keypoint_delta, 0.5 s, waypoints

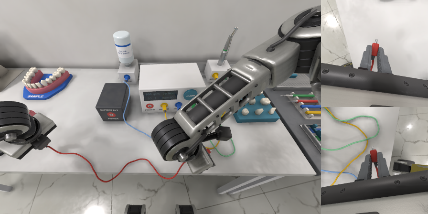R 132 405 157, 54 82 20, 35 0 -94, 14. L -387 415 190, -38 91 17, 41 0 91, 14. Base. Head 0 50. Camera 481, 0 77 64, 100 0 0

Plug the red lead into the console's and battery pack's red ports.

R447479530448502541456502580 L578483529536501520532501558 B500500500
